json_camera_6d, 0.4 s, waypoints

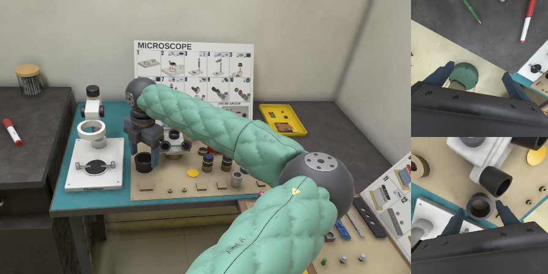R -180 57 975, -10 80 59, 81 40 -42, 72. L -618 -55 697, -9 80 59, 90 -19 40, 110. Camera 680, 10 -80 -59
{"right": {"position": [-0.180, 0.057, 0.975], "rotation": [0.575, -0.439, 0.690, 0.812, 0.405, -0.420], "gripper": 0.072}, "left": {"position": [-0.618, -0.055, 0.697], "rotation": [-0.434, -0.567, 0.700, 0.896, -0.191, 0.401], "gripper": 0.110}}

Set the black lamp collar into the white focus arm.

{"right": {"position": [-0.180, 0.058, 0.975], "rotation": [0.575, -0.439, 0.690, 0.813, 0.402, -0.421], "gripper": 0.046}, "left": {"position": [-0.618, -0.055, 0.697], "rotation": [-0.434, -0.567, 0.700, 0.896, -0.192, 0.400], "gripper": 0.110}}
